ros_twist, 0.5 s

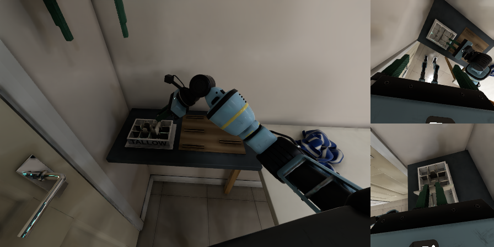R 618 -19 118, 21 72 -66, 96 -29 0, 17. L 591 90 414, 0 0 -100, 0 -100 0, 110. Base. Camera 174 -18 498, 70 -16 -70, -23 -97 0

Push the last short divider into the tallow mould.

right_twist: {linear: {x: 0.002, y: -0.001, z: -0.046}, angular: {x: 0.00, y: -0.02, z: 0.00}}
right_gripper: {position: 0.000}
left_twist: {linear: {x: 0.000, y: 0.000, z: 0.000}, angular: {x: 0.00, y: 0.00, z: 0.00}}
left_gripper: {position: 0.110}
cmd_vel: {linear: {x: 0.000, y: 0.000}, angular: {z: 0.000}}
